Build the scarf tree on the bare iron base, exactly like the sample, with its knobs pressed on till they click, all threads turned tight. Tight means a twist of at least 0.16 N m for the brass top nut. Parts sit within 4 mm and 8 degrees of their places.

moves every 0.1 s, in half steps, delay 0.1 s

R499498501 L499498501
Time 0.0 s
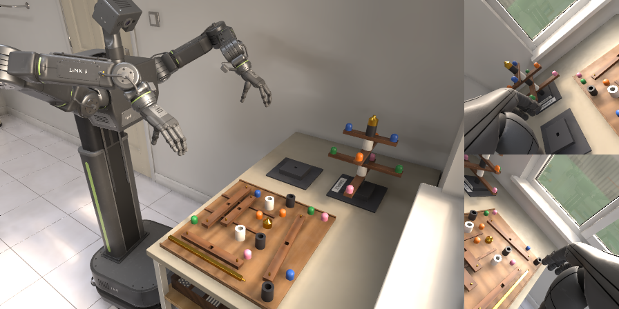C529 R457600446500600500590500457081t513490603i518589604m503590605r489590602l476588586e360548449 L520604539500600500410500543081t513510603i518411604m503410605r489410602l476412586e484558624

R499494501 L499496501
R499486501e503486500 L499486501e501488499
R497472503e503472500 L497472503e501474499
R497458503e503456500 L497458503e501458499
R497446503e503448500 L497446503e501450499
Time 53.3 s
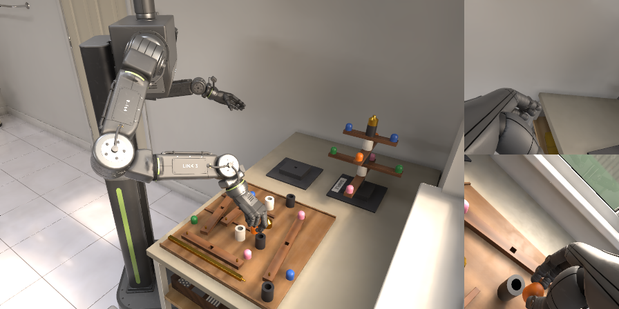C529 R512661430500600501580500440016t513524605i521551606m505553605r491536547l482535543e423593421 L504634606565551443442485420081t513510603i518411604m503410605r489410602l476412586e387611606

R440526419497524500500e458482499
R456522442497514500500
hold
hold
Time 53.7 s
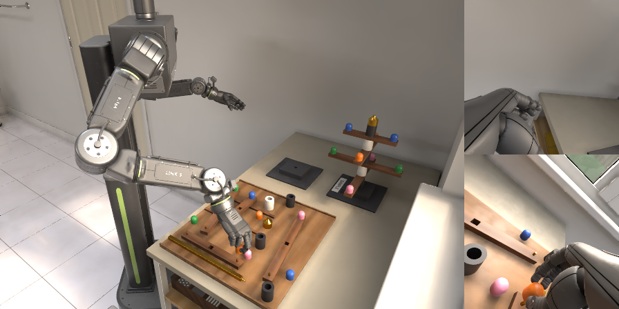C529 R503665417501600500571500429016t513524605i521551606m505553605r491536547l482535543e418591421 L504634605565551443442485420081t513510603i518411604m503410605r489410602l476412586e387611606

R496500498500502500500
hold
hold
R503514503504500499500
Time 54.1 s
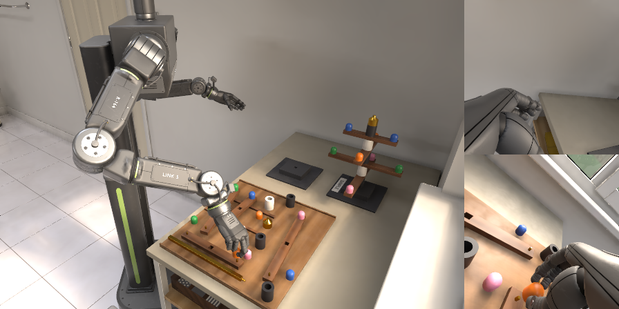C529 R502665416500600500570500428016t513524605i521551606m505553605r491536547l482535543e417591421 L504634605565551443442485420081t513510603i518411604m503410605r489410602l476412586e387611606

R504528504509500497500
R504532504
R500526503
R500518500
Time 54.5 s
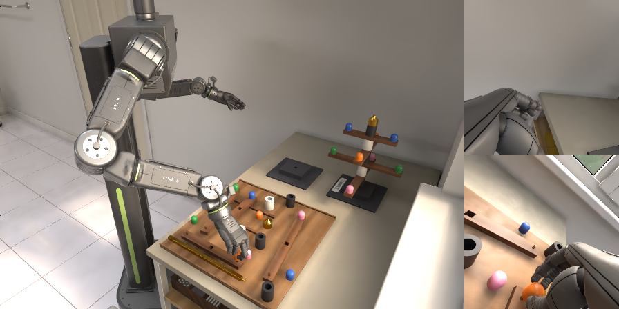C529 R503669416501600504570502428016t513524605i521551606m505553605r491536547l482535543e418593423 L504634605565551443442485420081t513510603i518411604m503410605r489410602l476412586e387611606

R499514501
R499514501
R499518501
R499518501501500501500
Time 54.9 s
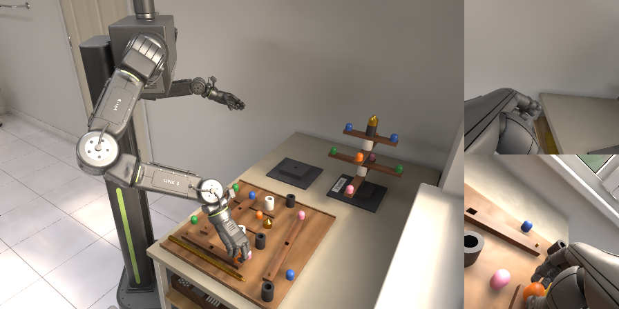C529 R503671416502600504570501429015t513524604i521551605m505553605r491536547l482535543e418594423 L504634606565551443442485420081t513510603i518411604m503410605r489410602l476412586e387611606

hold
Rt503515496i498490497r500501500
Rt502515495i498491497
hold
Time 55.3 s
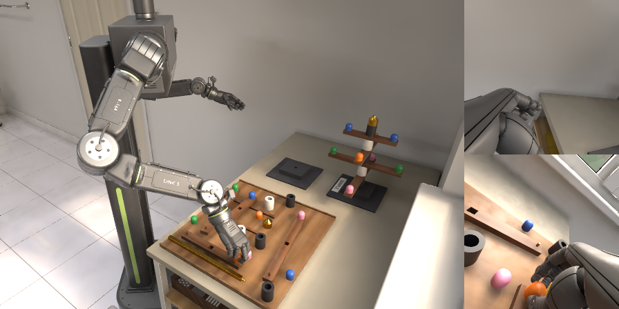C529 R503671417502600504570502429015t512525604i521551605m504554604r492536547l482535543e418594423 L504634606565551443442485420081t513510603i518411604m503410605r489410602l476412586e387611606

hold
R497496500
R497478500499500501500
R500466500494500500500
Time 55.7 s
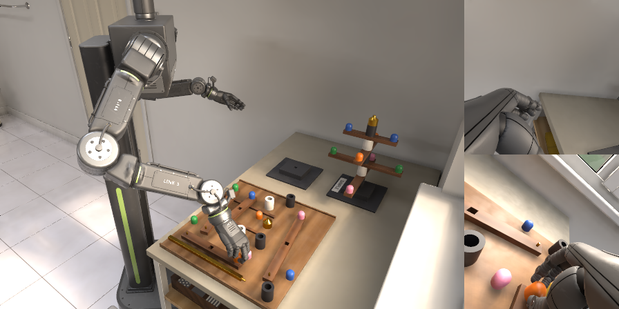C529 R503671417501600504570502429015t512525604i521551605m504554605r492536547l482535543e418594423 L504634606565551443442485420081t513510603i518411604m503410605r489410602l476412586e387612606

R503460500490500498500
R501472501
hold
R499494501497500500500
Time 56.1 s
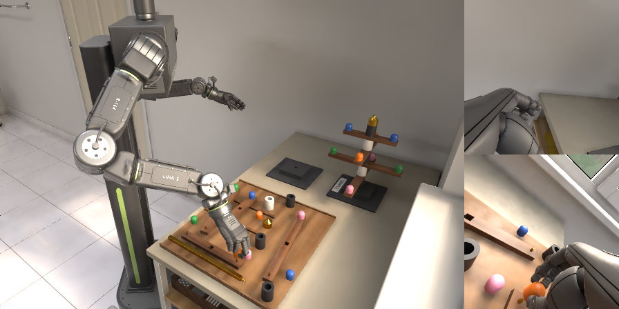C529 R503666416502600500570499429015t512525604i521551605m504554605r492536547l482535543e417592422 L504634605565551443442485420081t513510603i518411604m503410605r489410602l476412586e387611606

hold
hold
hold
hold
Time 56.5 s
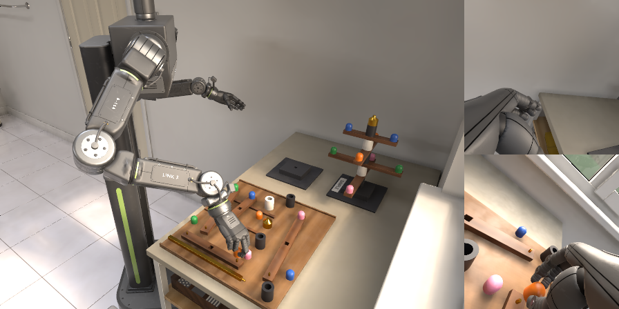C529 R503665416502600499570498429015t512525604i521551605m504554605r492536547l482535543e417592422 L504634605565551443442485420081t513510603i518411604m503410605r489410602l476412586e387611606

R500500503
R500502503
hold
R500502503
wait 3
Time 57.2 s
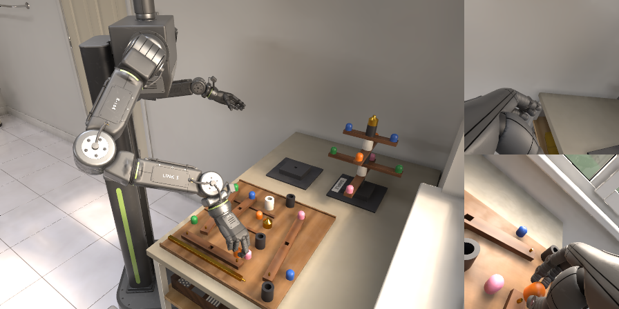C529 R503666417502600499570498429015t512525604i521551605m504554605r492536547l482535543e417593423 L504634605565551443442485420081t513510603i518411604m503410605r489410602l476412586e387611606

R498512504e501502501
R497526506499500499500e501512510
R497530506
R497524503t502515496i498492497m500491497
R499518501
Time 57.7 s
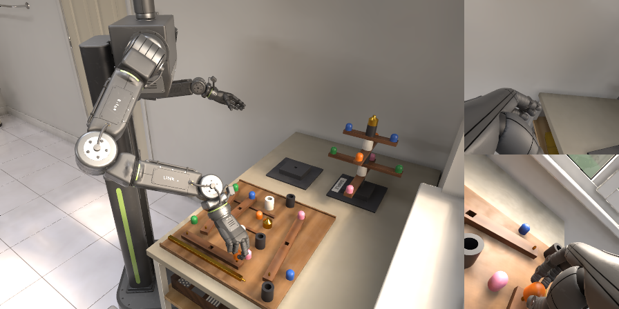C529 R503670417502600499570498429015t512525604i521551605m504554605r492536547l482535543e417595424 L504634605565551443442485420081t513510603i518411604m503410605r489410602l476412586e387611606

R499514501
R501514501
R499512501
R499510501
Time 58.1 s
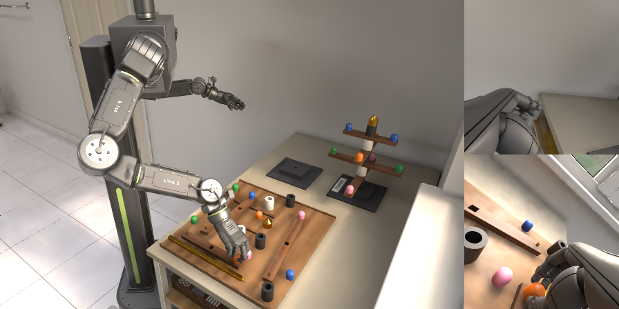C529 R503672417503600499570497429015t513524604i520551605m504553605r492536547l482535543e418596425 L504634605565551443442485420081t513510603i518411604m503410605r489410602l476412586e387611606

hold
hold
hold
Rt501521493i498490497m500490496
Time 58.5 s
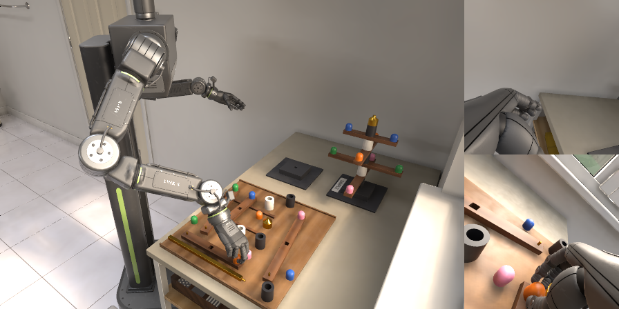C529 R503673417503600499570497429015t513524604i520551605m504553605r492536547l482535543e418597426 L504634606565551443442485420081t513510603i518411604m503410605r489410602l476412586e387611606

R500508500t504535482i497482492m500483491r500499501l500500501
R500514500t507547468i495474487m500476486
R500518500t507547467i494475487m499476485
R500520500i492478488m499475485r500501499
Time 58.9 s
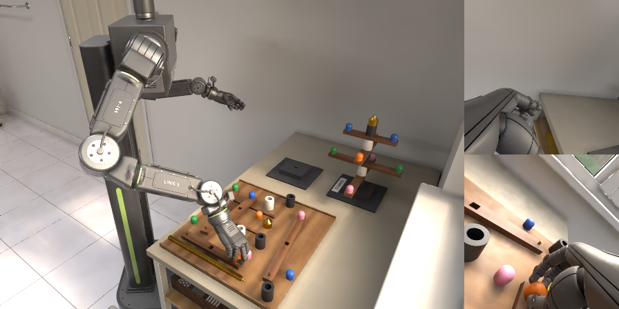C529 R503673417503600499570497429012t513526604i522548605m504553604r492535548l482535543e418597426 L504634606565551443442485420081t513510603i518411604m503410605r489410602l476412586e387611606

R499524499l500500499
R499524499t508545467i494475486m499475486
hold
R500522497
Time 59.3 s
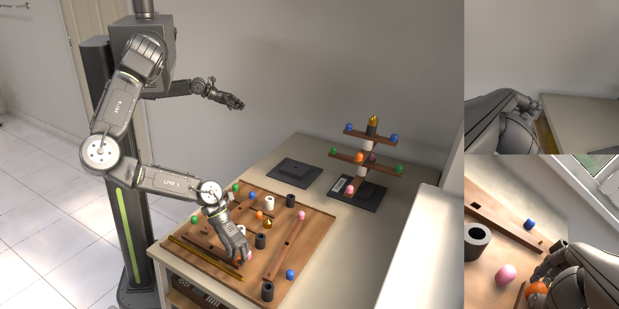C529 R503674418503600498570496429012t512527604i521549605m504554604r492536547l482535543e418598426 L504634606565550443442485420081t513510603i518411604m503410605r489410602l476412586e387611606

hold
hold
R499508499t504527488i497487494m500486494
R499496499501498501500t501500500i500500501m500499500
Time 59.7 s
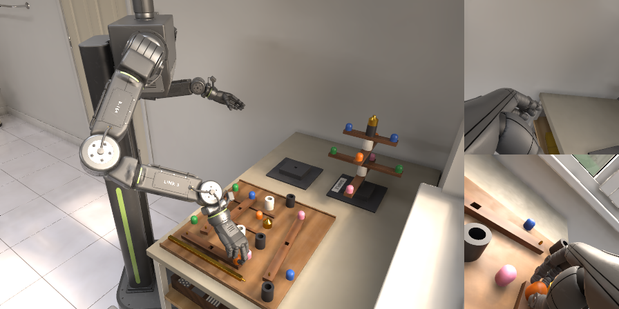C529 R503674418503600498570496429013t511527603i521550605m505554605r492536547l481535543e418598426 L504634606565550443442484420081t513510603i518411604m503410605r489410602l476412586e387611606

R500490497t500499500i500501500m500501500
R500486497t500499500i499501500m500501500
R500474500501502499500t500499499i499502499m500502500
R500466506500504500500t500499500i500502500m500502500
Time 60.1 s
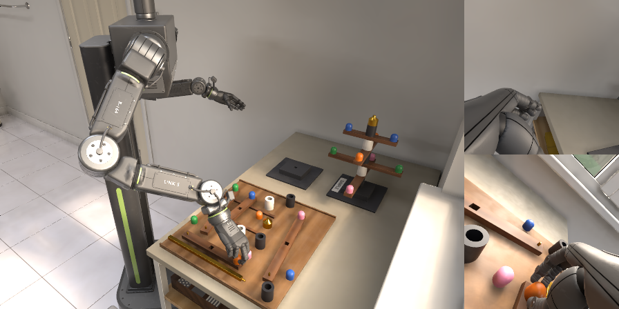C529 R503672417503600499570497429018t511523604i521552605m504556605r492536547l481535543e417596425 L504634605565551443442485420081t513510603i518411604m503410605r489410602l476412586e387611606

R514474517501512501500t501492500i500510500m500509500r500498502l500499503
R532486533501522504500t501490501i499512500m500512500r500499503
R541498544501526504500t501492500m501508500r500498506l501498505
R541502544501526504500i499505500m501502500r500500504l500500503e547548530
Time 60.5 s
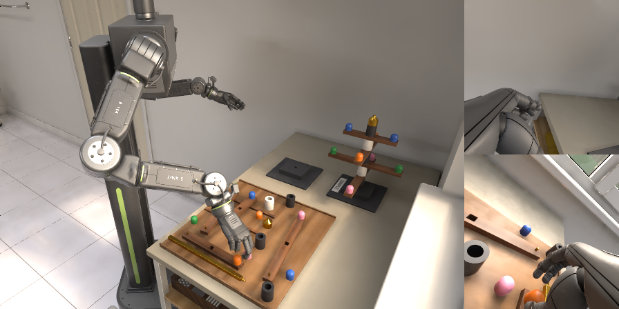C529 R507669421501600499563499422037t512515604i520563605m505567605r492535550l482534546e421600428 L504634605565551443442485420081t513510603i518411604m503410605r489410602l476412586e387611606

R529502531t500499500i500501500m501497500r500500502l500500503
R515500516501508501500r500500502l500500501
R503500506l500500501
Rl501500501
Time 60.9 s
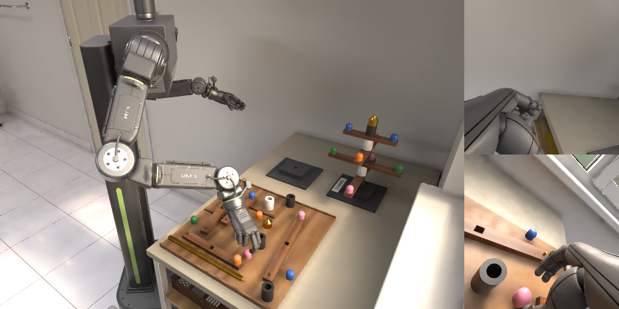C529 R510669425500600500557500418038t512514604i520564605m506564605r492535553l481533548e425604430 L505634606565551443442485420081t513510603i518411604m503410605r489410602l476412586e387611606

Rr500500502
hold
R500508500t500505500i500495500m500495500r500499501l500499501
R501520499
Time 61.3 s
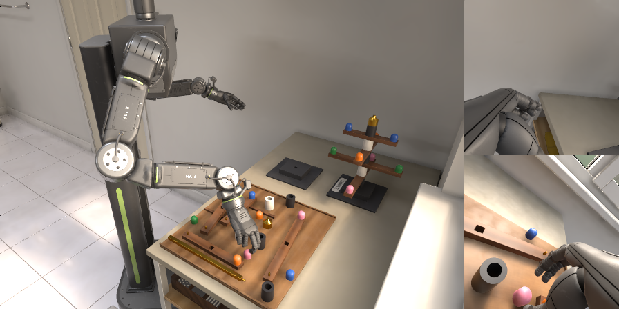C529 R510669425500600500557500418036t512515604i520563605m506563605r492534555l482533549e425604430 L504634606565551443442485420081t513510603i518411604m503410605r489410602l476412586e387611606

R501532499i500495500
R503538500t500504500i500495500m500495500
R500534500t500504500i500495500m500495500
R500524500i500495500
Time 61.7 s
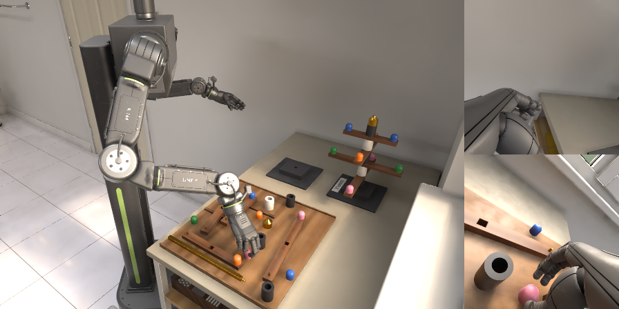C529 R511675425500600500557500418024t512520604i520557605m506557605r492533555l482533550e426606432 L504634606565551443442485420081t513510603i518411604m503410605r489410602l476412586e387611606

R499512501t500504500i500495500m500495500
Rt500504500i500495500m500495500
Rt500499500i500495500m500498500
Rt500503499i499498499
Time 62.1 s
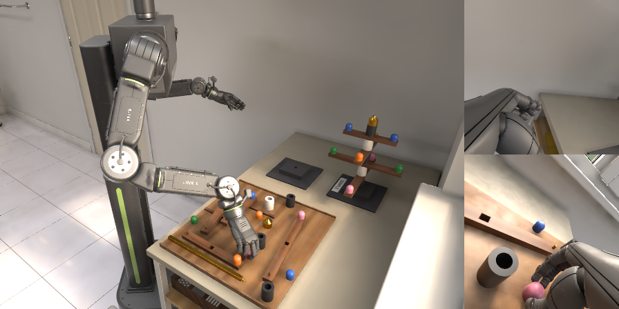C529 R511677425500600500557500418018t512521605i521552606m506553606r492533555l482532550e426607433 L504634606565551443442485420081t513510603i518411604m503410605r489410602l476412586e387611606

Rt501509498i499497499m499497499r500501499l500500499
Rt502516496i499496498m499495498r500500497l501500498
Rt501512497i499496499m500496498
Ri499495498m500495498r500500498l501501498
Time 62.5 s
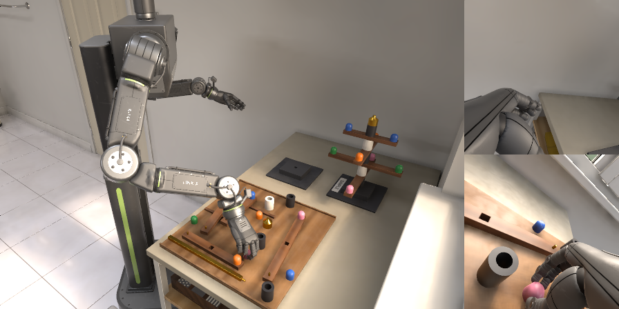C529 R511677425500600500557500418017t513523604i520552605m505553605r492534553l482532548e426607433 L504634606565551443442485420081t513510603i518411604m503410605r489410602l476412586e387611606

R504494496m500494498r500500498l501500498
R510482485i499494498r500500498
R524470467r500500498l500500498
R538462445
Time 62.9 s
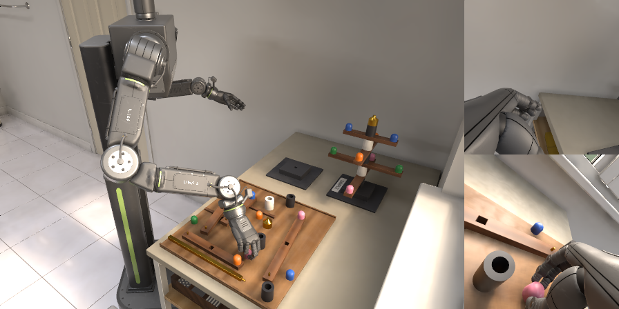C529 R512675422500600500557500418017t513523604i520552605m505553605r492534551l483533546e427606432 L504634606565551443442485420081t513510603i518411604m503410605r489410602l476412586e387611606

R549458429t500512497r500500498l500500498
R555456421r500500498l500500498
R550460425i499494498l500501498e546474470
R543470435m500493497r500501499e542478477
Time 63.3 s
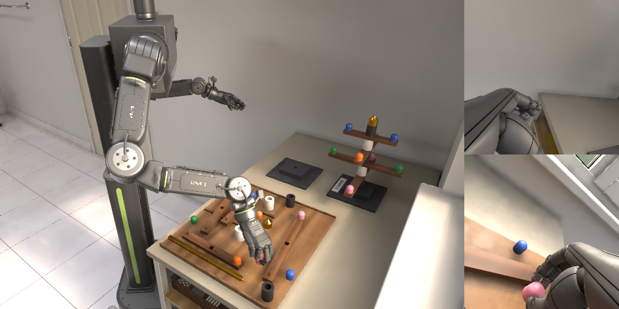C529 R521668410500600500557501418016t512523604i520552605m505553605r492534549l482533544e434602427 L504634605565551443442485420081t513510603i518411604m503410605r489410602l476412586e387611606

R531480454t501513497e530486485
Rr499501499l500501499e517494495
R506494492499502499500i499493498r499501499
Rt501514496
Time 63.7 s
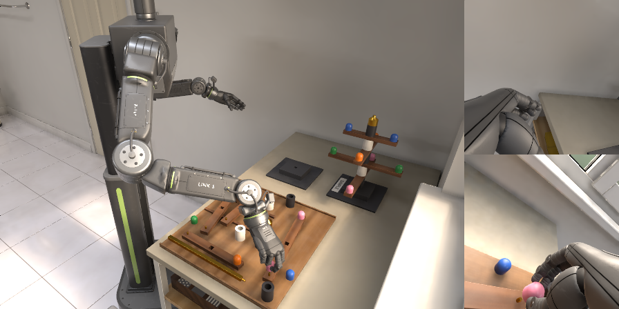C529 R525666404500600500557501418016t512523604i520552605m505553605r492535548l482534543e438600425 L505634605565551443442485420081t513510603i518411604m503410605r489410602l476412586e387611606

Rr500501499
Rr500501499
R499502501t501515496m499492497
R498514504501500504500
R498526504503500506500
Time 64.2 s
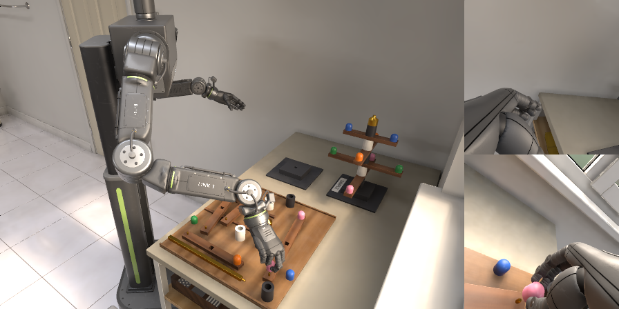C529 R525666404500600500556500417016t512523604i520551605m505553605r492536547l482535543e438600425 L504634605565551443442485420081t513510603i518411604m503410605r489410602l476412586e387611606

R498530504
R500526503
R500518503
R499514501
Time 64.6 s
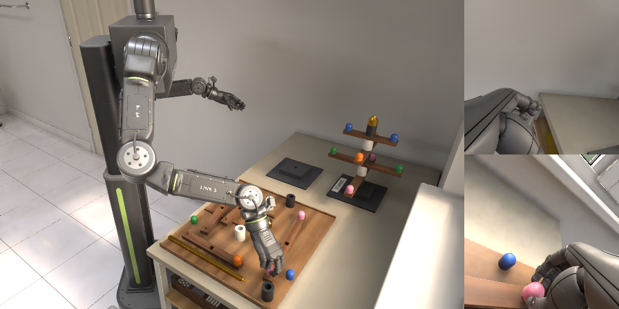C529 R525670404498600501556503417016t512523604i520552605m505553605r492536547l482535542e440602427 L504634605565551443442485420081t513510603i518411604m503410605r489410602l476412586e387611606

R499512501
R499512501
R499508501
hold
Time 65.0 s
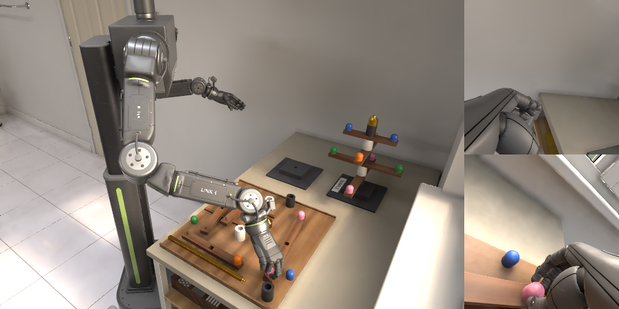C529 R525673404498600501556502417016t512523604i520551605m505552605r492536547l482535542e441603428 L504634605565551443442485420081t513510603i518411604m503410605r489410602l476412586e387611606

hold
R499502501t502520493i498491497m500490495r500500501l500500501
R499508501t504535483i497483493m500483491
R499514501t508546469i495475488m499476485
R499518501t508546468i495475487
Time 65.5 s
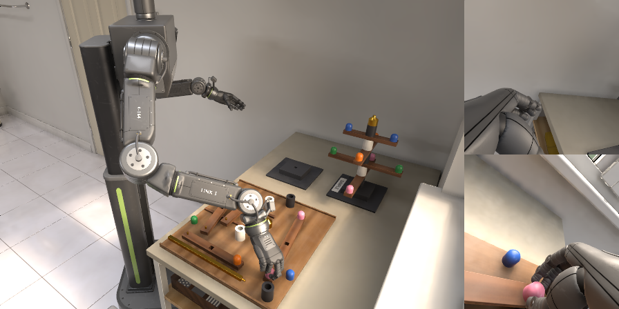C529 R525673404498600501556502417015t512524604i521551605m507552605r492536548l482535543e441604428 L504634606565551443442485420081t513510603i518411604m503410605r489410602l476412586e387611606

R497522503t508546468
R497524500r500501499
R497526500m498475485l500500499
hold
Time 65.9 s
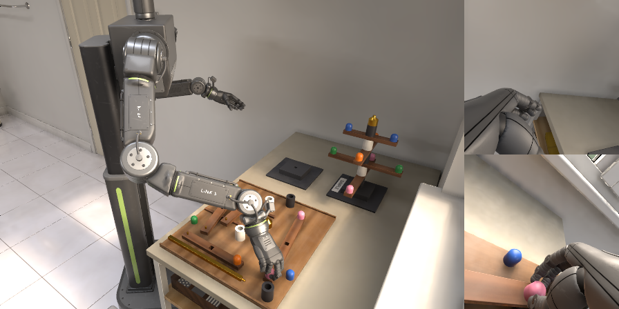C529 R525674405499600501556501417013t511525604i521550605m505552604r492536547l482535543e442604429 L504634606565550443442484420081t513510603i518411604m503410605r489410602l476412586e387611606

hold
hold
R497510500503498503500t507538479i495482491m499481490
R499498499t502514496i498494498m500493498
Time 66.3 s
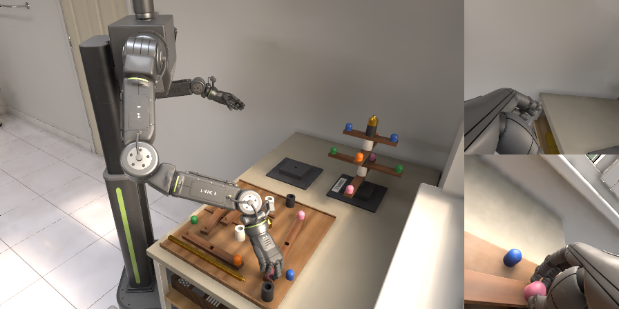C529 R525674405499600501556501417013t511526604i523549605m505553605r492537547l481535542e441604429 L504634606565550443442484420081t513510603i518411604m503410605r489410602l476412586e387611606

R499492499t500499500i499501500m500499500
R499486496t500498500i497505501m501500500
R499474499t501498500i499504501m500501500
R501464501500502500500t500499499i499503500m500502499
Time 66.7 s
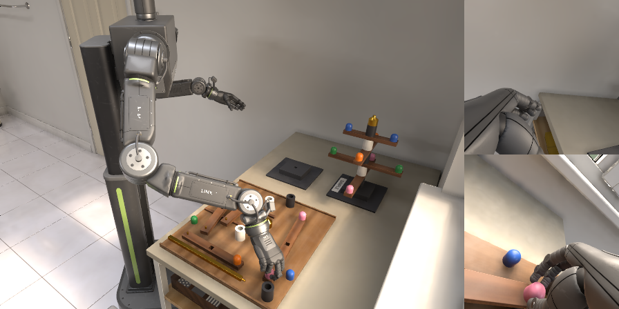C529 R525672404497600502557503418018t511522604i522551605m505555605r492537547l481535542e441603428 L505634605565551443442485420081t513510603i518411604m503410605r489410602l476412586e387611606

R518468505500508500500t500495499i500506500m500505499r500499501l500500501
R539478507499514499500t501490500i499512500m500511500r500500503l500499503
R558488509497522497500t501492501m500509501r500499504l501499505
R563492512496526496500t501496501i498507500m500505500r500497504l501499503
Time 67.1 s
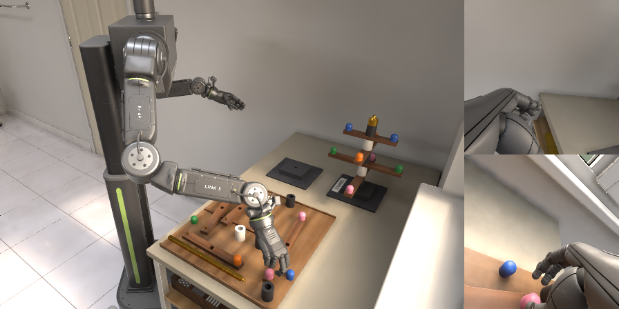C529 R530668405498600501551502414036t512515604i521562605m505564605r492536549l481534545e445604429 L504634605565551443442485420081t513510603i518411604m503410605r489410602l476412586e387611606

R556500510497522497500r500498505
R542510510499514499500m500499500r500500503l500500501
R522512506r500501503
R510506505r500500502l500500501
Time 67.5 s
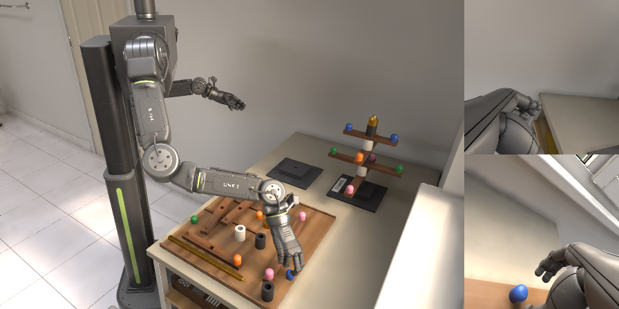C529 R538669406499600500542501409037t512514604i520564605m505564605r492535554l482534547e455607435 L505634606565551443442485420081t513510603i518411604m503410605r489410602l476412586e387611606

Rl500500501
Rl500500501
Rl500500501
Rl501499502
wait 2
R497498497
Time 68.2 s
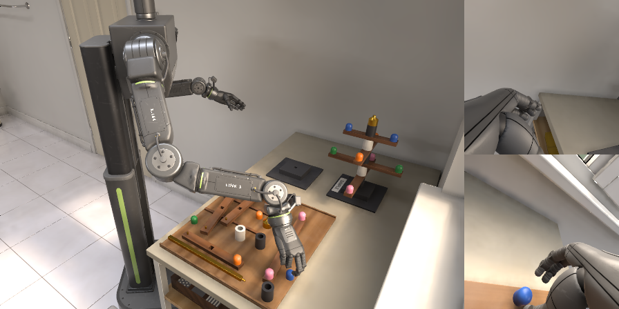C529 R539669406499600500542501409037t512514604i520564605m505564605r492534555l482533550e455607435 L505634606565551443442485420081t513510603i518411604m503410605r489410602l476412586e387611606

hold
hold
hold
hold
R499510501499502499500t501505500i500496500m500495500
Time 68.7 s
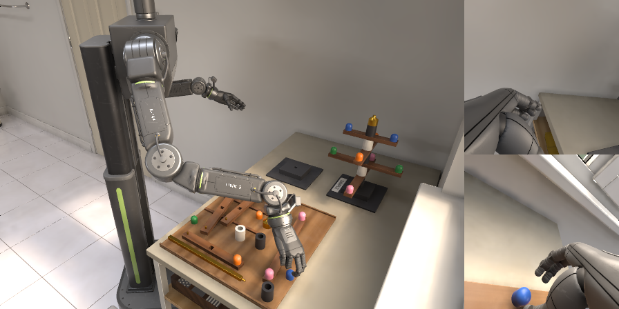C529 R539669406499600500542501409037t512514604i520564605m505564605r492534555l482533550e455607435 L505634605565551443442485420081t513510603i518411604m503410605r489410602l476412586e387611606

R501524501
R501534501i500496500m500495500
R501536501t500504500i500496500m500495500
R499528501t500504500i500496500m500495500
